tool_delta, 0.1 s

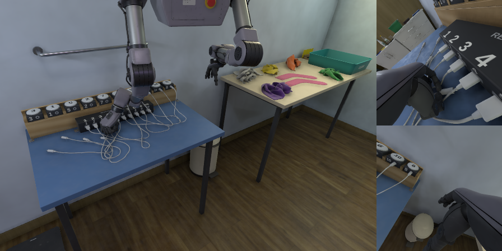R 164 490 1300, 0 100 0, -38 0 92, 96, tips 15 -12 123, 26 105 124, 5 106 125, -16 106 122, -40 102 103. L -385 696 990, 9 100 4, 77 -10 63, 0, tips 15 -39 108, 21 -53 108, 5 -43 71, -11 -40 63, -27 -38 57. Base. Camera 695, 2 54 84, 100 -4 0

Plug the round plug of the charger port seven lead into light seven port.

R500500500 L495501494499501484500t502492496i500507496m500500498r500500498l500500498 B500500500
